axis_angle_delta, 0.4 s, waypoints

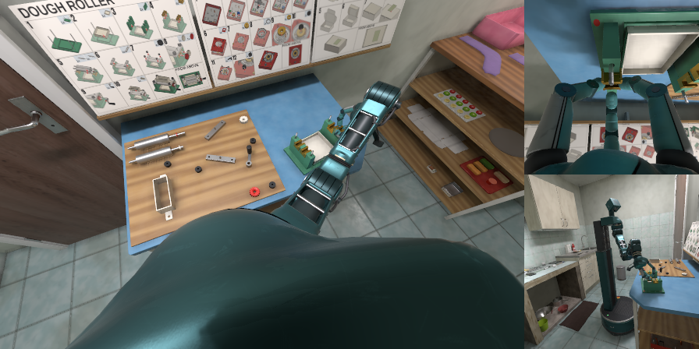R 455 -463 112, 51 11 -85, 25 93 27, 18, tips 0 -20 153, 18 11 153, -9 5 148. Base. Camera 91 -22 652, 45 -16 -88, -34 -94 0

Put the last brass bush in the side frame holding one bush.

position: -0.1 0.0 -0.8; gripper: 0.4; thumb: 0.0 0.8 -0.3; index: -1.2 -0.5 -0.5; middle: 0.0 0.0 0.0
base: 0.0 0.0 0.0
